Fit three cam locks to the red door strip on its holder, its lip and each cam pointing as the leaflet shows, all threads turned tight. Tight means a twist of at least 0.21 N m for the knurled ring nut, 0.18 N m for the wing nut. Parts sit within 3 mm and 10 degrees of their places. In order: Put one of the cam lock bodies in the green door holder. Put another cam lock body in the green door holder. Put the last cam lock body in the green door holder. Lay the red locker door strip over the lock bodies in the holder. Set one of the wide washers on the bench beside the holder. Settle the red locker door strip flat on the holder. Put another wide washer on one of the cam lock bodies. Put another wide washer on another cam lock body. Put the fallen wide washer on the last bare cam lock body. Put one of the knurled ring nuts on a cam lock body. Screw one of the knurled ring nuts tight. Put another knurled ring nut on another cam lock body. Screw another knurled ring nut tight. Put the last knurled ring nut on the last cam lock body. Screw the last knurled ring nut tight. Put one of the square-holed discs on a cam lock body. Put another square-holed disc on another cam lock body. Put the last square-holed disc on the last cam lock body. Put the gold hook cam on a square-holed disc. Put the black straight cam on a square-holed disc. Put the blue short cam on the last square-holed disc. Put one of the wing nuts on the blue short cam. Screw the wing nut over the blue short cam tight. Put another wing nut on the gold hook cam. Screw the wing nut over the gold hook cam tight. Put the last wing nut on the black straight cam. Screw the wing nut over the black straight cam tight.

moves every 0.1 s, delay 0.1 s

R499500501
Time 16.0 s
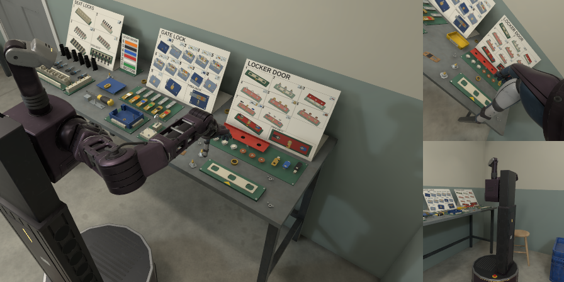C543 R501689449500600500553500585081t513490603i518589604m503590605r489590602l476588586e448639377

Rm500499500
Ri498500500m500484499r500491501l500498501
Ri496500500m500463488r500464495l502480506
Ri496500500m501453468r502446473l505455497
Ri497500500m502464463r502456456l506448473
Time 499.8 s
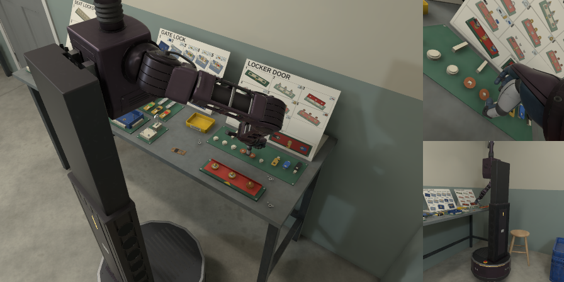C543 R541740492499600500559500581021t513516591i514563592m505536562r492533555l482532550e536644431

R499507500
hold
hold
hold
hold
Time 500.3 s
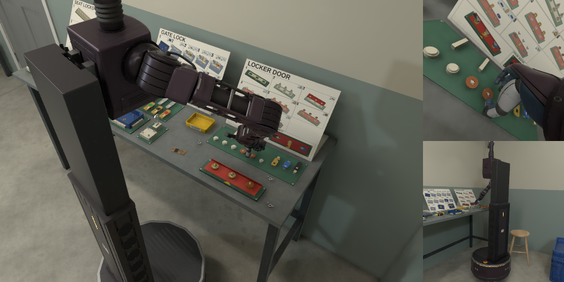C543 R541741492500600500559500580021t513516591i514563592m505536562r492533555l482532550e535645431

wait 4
R499502500
R500505500
R499509500
R499510499
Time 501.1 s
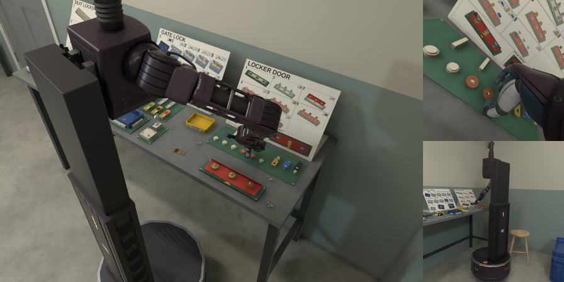C543 R541743492500600500559500581021t513516591i514563592m505536562r492533555l482532550e534647432

R499508499
R499505501
hold
R499501501
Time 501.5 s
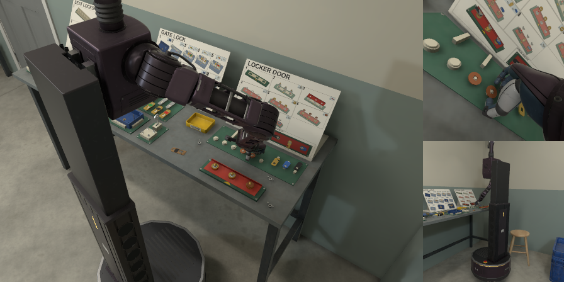C543 R541746492500600500559500580021t513516591i514563592m505536562r492533555l482532550e533649432

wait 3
R499499500
Rt501506500i501495500
hold
Ri501495500
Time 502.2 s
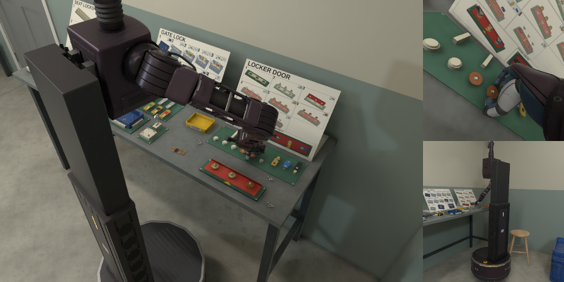C543 R541746492500600500559500580015t514520591i514559592m505536562r492533555l482532550e533649432

Ri500495500
Ri500495500
Rt500498499i500499499
Rt500500498i501498498m500500499l500500499
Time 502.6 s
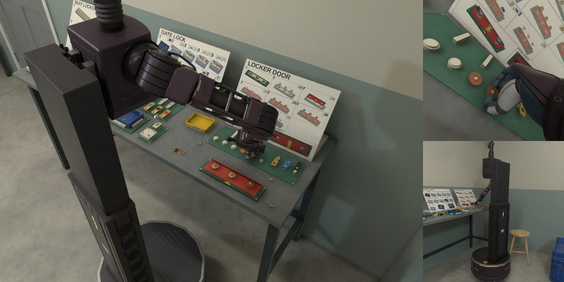C543 R541746492500600500559500580013t514520591i514555592m505536562r492533555l482532550e533649432

Rt500503498i501497498m500500497r500500498l501500498
Rt500504499i500495499
Rt500502500i500496500m500500497r500500497l501500498
Ri500496499m500500497l500500498
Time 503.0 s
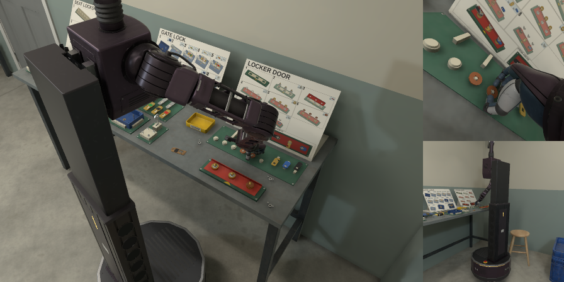C543 R541746492500600500559500580012t514521591i514556592m505536559r492533553l483532548e533649432

hold
Rr500501499l500501499
hold
R499497500r500501499
R499492500t500502499i501495498r500501499l500501499
